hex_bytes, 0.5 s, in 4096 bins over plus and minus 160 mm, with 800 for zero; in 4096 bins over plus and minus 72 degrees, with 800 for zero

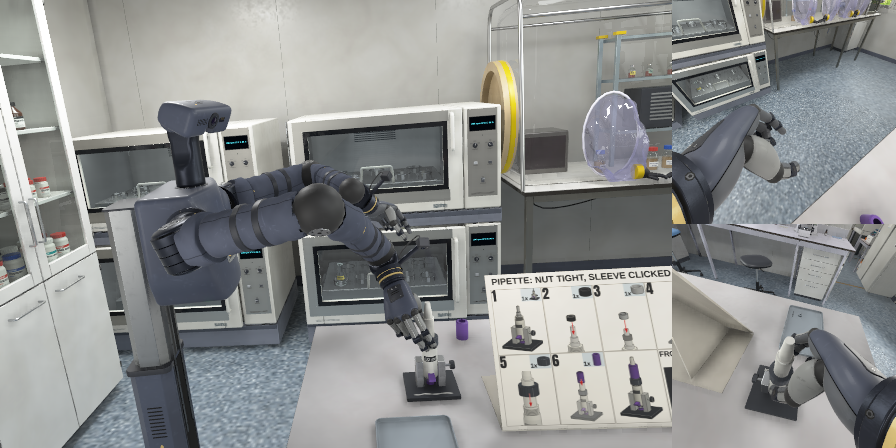R 158 527 984, 46 89 -7, -15 0 -99, 48, tips 15 15 124, 24 78 125, 6 78 125, -10 40 62, -21 40 57. L 174 411 1414, 54 82 -19, -33 0 -94, 32, tips 15 -14 125, 15 -79 126, 6 -44 74, -9 -41 66, -21 -39 59. Base. Camera 1554, -2 25 97, 100 8 0

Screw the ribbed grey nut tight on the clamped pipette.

80F7FE804AF27F726B8058008008008008008008008008008017FD8307FD7FA811800800800800800800A9A800800800800800800800800800800800800800800800800800800
